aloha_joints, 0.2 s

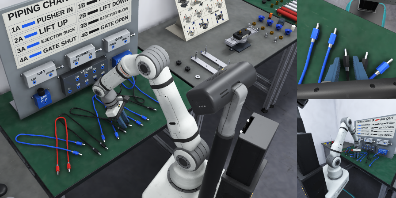R joints 4 27 115 -11 65 166, 430 -65 15, -45 -14 -88, -29 96 0, 28. Torso joints 351. Base. Camera -219 809 1222, 37 -62 -69, -83 -55 4
[0.074, 0.467, 2.012, -0.189, 1.128, 2.891, 0.25, 0.351, 0.000, 0.000, 0.000]

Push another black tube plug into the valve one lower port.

[0.074, 0.471, 2.012, -0.190, 1.124, 2.892, 0.00, 0.350, 0.000, 0.000, 0.000]
